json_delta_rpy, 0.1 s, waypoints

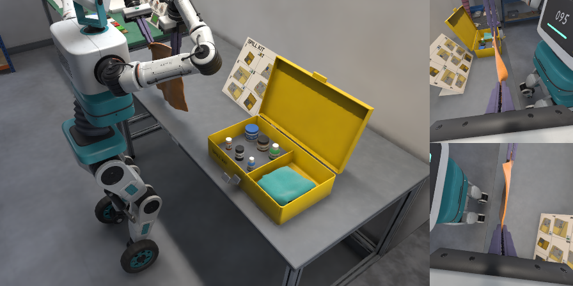R 339 -105 344, 0 21 -98, 100 1 0, 3. L 337 133 308, 0 -74 -67, -100 0 0, 4. Base. Camera -256 -1285 994, 42 63 -65, 83 -56 -1

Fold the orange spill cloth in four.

{"right": {"position": {"x": -0.1, "y": 0.0, "z": 0.1}, "rotation": {"roll": 0.0, "pitch": 0.0, "yaw": 0.1}, "grip": 0.01}, "left": {"position": {"x": 0.2, "y": -0.4, "z": 0.2}, "rotation": {"roll": 0.1, "pitch": -0.2, "yaw": 0.5}, "grip": 0.00}, "base": {"forward": 0.1, "left": 0.1, "turn_left": 0.0}}
